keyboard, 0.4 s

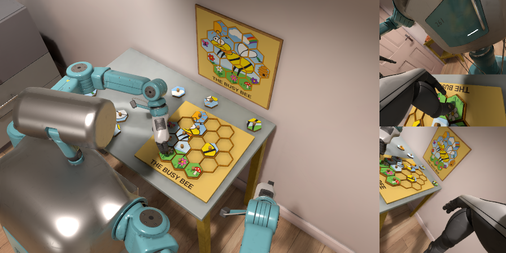R 148 912 383, 0 100 0, 40 0 92, 96, tips 15 -12 123, 21 106 124, 4 106 125. L -154 1026 673, 0 100 0, -21 0 98, 13, tips 15 -27 124, 15 -66 126, 6 -44 74. Base. Camera 1104, -4 80 60, 100 5 0

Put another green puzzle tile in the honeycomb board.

L> a93 w57 e4
